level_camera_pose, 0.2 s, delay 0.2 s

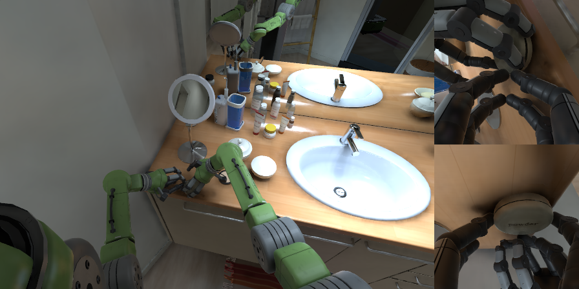R -110 740 468, -60 79 11, -18 0 -98, 63, tips 19 -20 149, 18 59 148, -18 46 147, -18 -46 147. L -148 733 467, 64 62 46, -50 79 -36, 1, tips 18 12 146, 18 -5 146, -18 -7 146, -18 7 146. Camera 1641, 0 74 67, 100 0 0
R473685367440579511482500402063t500500500i500500500m500500500r500500500 L463683367564562546450579464001t500500500i500500500m500500500r500500500

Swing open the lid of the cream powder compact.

R472686367439579512482500402049t500513496i500472501 L463682367564562546450579464000t501474485i500534475m500534476r500466475
